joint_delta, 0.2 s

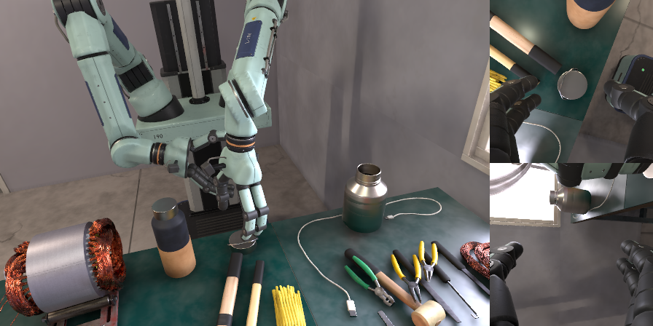R joints -10 50 -18 120 75 80 -15, 557 33 149, 23 94 -24, -3 -24 -97, 144, tips 0 -84 176, 15 83 178, -15 82 178. L joints -15 61 0 64 -32 69 25, 719 11 104, 1 -15 -99, -93 -37 5, 96, tips 0 60 176, 15 -59 178, -15 -59 178. Torso joints 479. Camera 1306 -52 576, -86 14 -49, 21 97 -9

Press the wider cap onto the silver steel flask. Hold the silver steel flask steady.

R528547555499546523298499t500500500i500500500m500500500 L460512461495465530529501t500500500i500499500m500499500
